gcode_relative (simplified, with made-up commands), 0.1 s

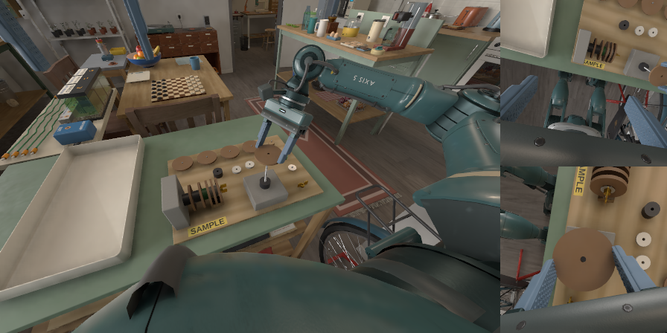R 403 -206 181, -16 42 -89, 94 35 0, 69. L 412 59 424, 0 0 -100, 0 -100 0, 110. Base. Head -22 46. Camera 104 -29 483, 64 -25 -72, -37 -93 0

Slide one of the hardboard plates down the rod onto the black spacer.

T1 G91 G1 X0.0 Y0.0 Z0.0 A0.0 B0.0 C0.0 S63.5
